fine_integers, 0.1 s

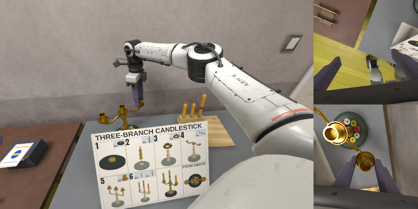R 629 -319 204, 0 0 -100, 62 -79 0, 46. L 470 170 384, 0 0 -100, 0 -100 0, 128. Base. Head -38 37. Camera 139 -53 596, 63 -49 -60, -61 -79 0
62941,-31917,20424,29691,10231,-28,4636,46995,17016,38375,31413,1,15,12800,0,0,0,-6610,6444

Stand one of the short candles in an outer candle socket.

62891,-31876,20957,29679,10214,-11,4636,47002,17010,38373,31413,1,14,12800,4,-3,0,-6584,6441
